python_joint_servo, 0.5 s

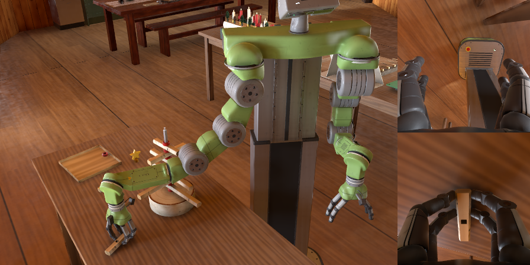R joints 75 21 24 45 145 109 13, 211 -691 17, 0 0 -100, 54 84 0, 20, tips 18 -18 146, 18 17 145, -18 17 145, -18 -18 145. L joints -8 -49 37 121 126 141 -136, 251 171 90, 0 0 -100, 0 -100 0, 126, tips 18 74 147, 18 -74 147, -18 -74 147, -18 74 147. Torso joints 732. Base. Camera 1427 -376 1131, -88 0 -48, 3 100 -6
right.servo_j([1.314, 0.364, 0.416, 0.788, 2.531, 1.905, 0.220])
right.gripper.move(0.020)
right.move_thumb(0.018, -0.018, 0.146)
right.move_index(0.018, 0.017, 0.145)
right.move_middle(-0.018, 0.017, 0.145)
right.move_ring(-0.018, -0.018, 0.145)
left.servo_j([-0.143, -0.855, 0.641, 2.118, 2.193, 2.453, -2.377])
left.gripper.move(0.126)
left.move_thumb(0.018, 0.074, 0.147)
left.move_index(0.018, -0.074, 0.147)
left.move_middle(-0.018, -0.074, 0.147)
left.move_ring(-0.018, 0.074, 0.147)
torso.move(0.732)
base.move(0.000, 0.000, 0.000)

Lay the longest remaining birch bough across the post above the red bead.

right.servo_j([1.228, 0.260, 0.637, 0.837, 2.398, 2.150, -0.211])
right.gripper.move(0.005)
right.move_thumb(0.018, 0.004, 0.135)
right.move_index(0.018, -0.014, 0.129)
right.move_middle(-0.018, -0.013, 0.130)
right.move_ring(-0.018, 0.013, 0.129)
